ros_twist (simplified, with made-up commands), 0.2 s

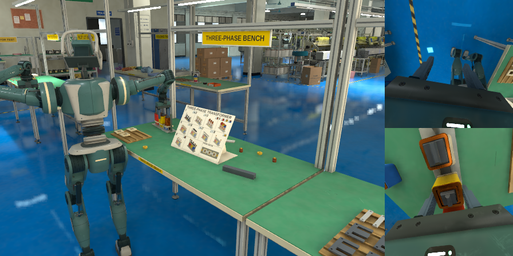R 248 -605 896, 1 0 -100, -2 100 0, 59. L 318 288 1124, 0 0 -100, 0 -100 0, 71. Base. Camera -1772 354 1506, 81 -49 -30, -52 -85 0

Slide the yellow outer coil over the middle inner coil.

right_twist: {linear: {x: -0.002, y: 0.003, z: -0.002}, angular: {x: 0.00, y: 0.00, z: 0.00}}
right_gripper: {position: 0.052}
left_twist: {linear: {x: 0.000, y: 0.000, z: 0.000}, angular: {x: 0.00, y: 0.00, z: 0.00}}
left_gripper: {position: 0.071}
cmd_vel: {linear: {x: 0.000, y: 0.000}, angular: {z: 0.00}}
